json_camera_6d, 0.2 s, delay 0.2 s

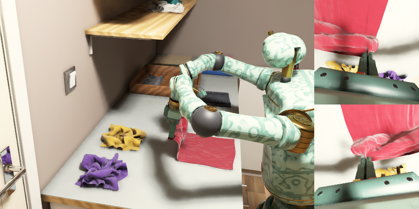R 98 48 1502, -16 89 42, -23 38 -90, 2. L 58 117 1343, -15 90 41, -22 38 -90, 2. Base. Camera 740, 3 -92 -39
{"right": {"position": [0.098, 0.048, 1.502], "rotation": [0.960, 0.238, -0.147, -0.231, 0.378, -0.896], "gripper": 0.002}, "left": {"position": [0.058, 0.117, 1.343], "rotation": [0.965, 0.224, -0.139, -0.217, 0.377, -0.901], "gripper": 0.002}, "base": [0.000, 0.000, 0.000]}

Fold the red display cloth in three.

{"right": {"position": [0.141, 0.014, 1.479], "rotation": [0.961, 0.233, -0.150, -0.232, 0.381, -0.895], "gripper": 0.003}, "left": {"position": [0.101, 0.081, 1.320], "rotation": [0.965, 0.220, -0.140, -0.216, 0.374, -0.902], "gripper": 0.003}, "base": [0.000, 0.000, 0.000]}
